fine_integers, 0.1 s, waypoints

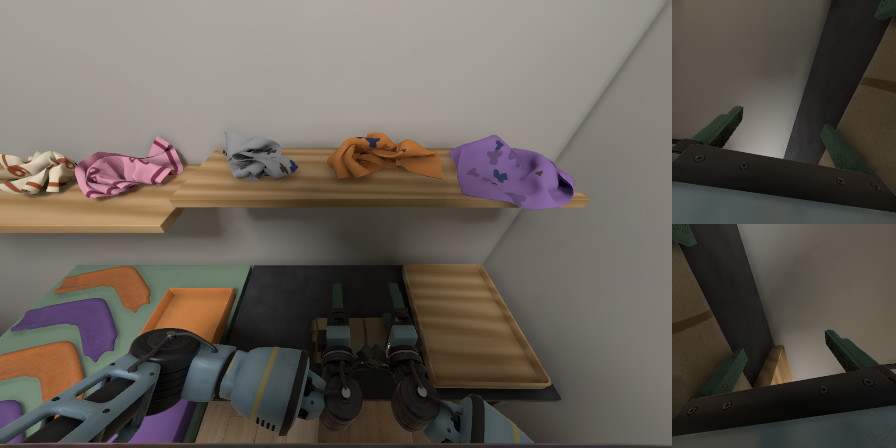R 456 -140 82, 99 0 -15, 15 -1 99, 109. L 456 -2 82, 99 2 -14, -14 1 -99, 109. Base. Head 0 42. Camera 165 0 621, 74 0 -67, 0 -100 0
45582,-13958,8190,13254,13177,11412,10914,45636,-243,8196,-13102,12999,-11255,10893,0,0,0,8,7329

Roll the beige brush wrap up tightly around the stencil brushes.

46648,-13954,8098,13386,13309,11312,10923,46705,-239,8007,-13124,13058,-11208,10958,-26,-2,0,-7,7267
